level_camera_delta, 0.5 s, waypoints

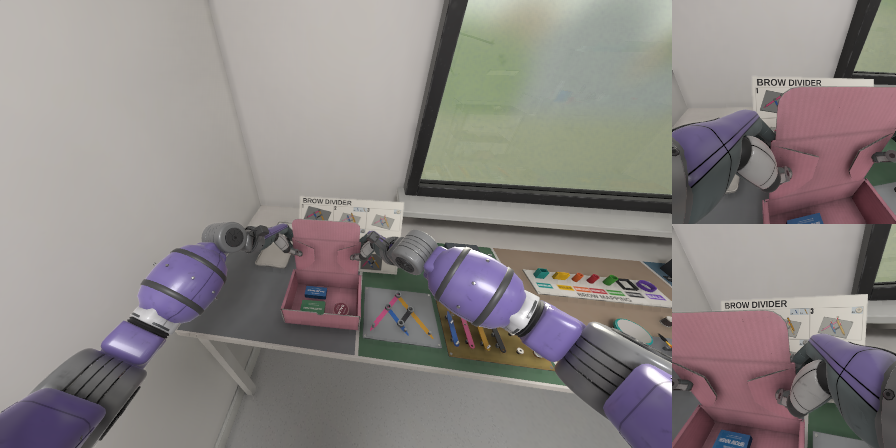R 50 478 436, -61 79 10, 21 4 98, 0, tips 15 43 121, 21 58 124, 4 60 124, -13 60 121. L -105 476 454, 61 79 -3, -5 0 -100, 0, tips 13 -41 122, 21 -56 125, 4 -57 124, -13 -58 122. Base. Camera 635, 0 64 77, 100 0 0

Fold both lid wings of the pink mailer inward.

R510500502499498500502t500498500i500501500m500502499r500502500 L490500502495497500503t500501500i501498500m501498501r500499500 B501500500
